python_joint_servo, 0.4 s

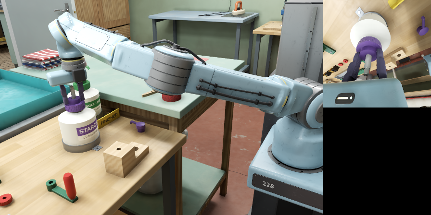R joints 39 71 -89 56 30 125 156, 343 -587 158, 1 1 -100, -91 42 0, 36. Torso joints 419. Base. Camera 844 51 475, -75 -51 -43, -55 84 -4
arm.servo_j([0.674, 1.236, -1.555, 0.971, 0.521, 2.183, 2.714])
arm.gripper.move(0.036)
torso.move(0.419)
base.move(0.000, 0.000, 0.000)

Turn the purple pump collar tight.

arm.servo_j([0.676, 1.238, -1.556, 0.966, 0.516, 2.183, 2.716])
arm.gripper.move(0.051)
